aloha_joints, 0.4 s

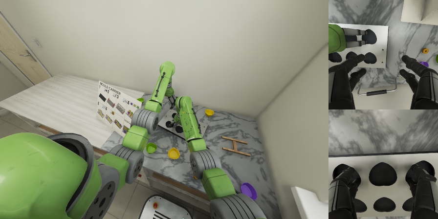R joints -31 36 22 48 130 133 84, 568 88 24, 0 -1 -100, 22 98 -1, 122, tips 14 -70 148, 18 67 149, -18 64 149, -18 -63 149. L joints 2 37 49 29 65 -153 -38, 647 220 163, 0 0 -100, 18 98 0, 81, tips 18 48 147, 18 -48 147, -18 -48 147, -18 48 147. Torso joints 703. Base. Head 21 46. Camera 111 31 691, 65 25 -72, 36 -93 0
[0.036, 0.648, 0.859, 0.503, 1.126, -2.676, -0.658, 0.64, 0.018, 0.048, 0.147, 0.018, -0.048, 0.147, -0.018, -0.048, 0.147, -0.018, 0.048, 0.147, -0.533, 0.621, 0.380, 0.838, 2.275, 2.330, 1.458, 0.96, 0.014, -0.070, 0.148, 0.018, 0.067, 0.149, -0.018, 0.064, 0.149, -0.018, -0.063, 0.149, 0.703, 0.000, 0.000, 0.000, 0.366, 0.797]

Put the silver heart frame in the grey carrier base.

[0.037, 0.649, 0.859, 0.502, 1.126, -2.676, -0.659, 0.64, 0.018, 0.049, 0.147, 0.018, -0.049, 0.147, -0.018, -0.049, 0.147, -0.018, 0.048, 0.147, -0.532, 0.618, 0.381, 0.842, 2.277, 2.328, 1.457, 0.98, 0.015, -0.073, 0.148, 0.018, 0.066, 0.150, -0.018, 0.064, 0.150, -0.018, -0.064, 0.150, 0.703, 0.000, 0.000, 0.000, 0.366, 0.797]
